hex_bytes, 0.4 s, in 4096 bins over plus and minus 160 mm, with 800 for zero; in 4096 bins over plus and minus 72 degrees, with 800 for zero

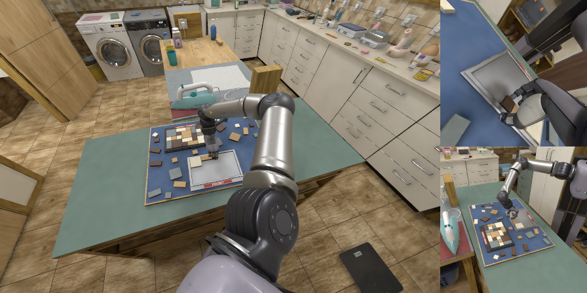R -27 594 419, -2 99 11, 21 12 -97, 20, tips 12 18 104, 12 64 105, 5 37 62, -8 34 55. Base. Head -57 52. Camera 634, 0 79 61, 100 0 0

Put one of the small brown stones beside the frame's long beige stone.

80B8126FF800800800C3D80080080080C7EA803800800800800800800800800800800800
